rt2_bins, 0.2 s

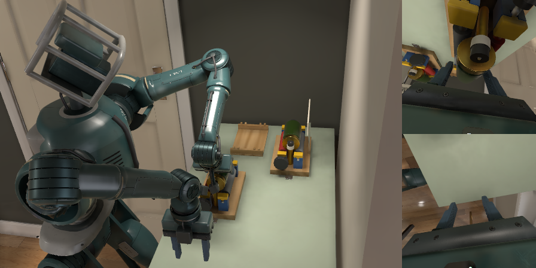R 363 -201 140, 0 -1 -100, 100 3 0, 58. L 348 181 104, 0 65 -76, -100 0 0, 72. Base. Camera 635 -919 957, -25 81 -53, 97 23 -9

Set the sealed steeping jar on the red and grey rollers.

0 128 128 128 128 128 128 120 129 129 155 120 128 128 89 128 128 128
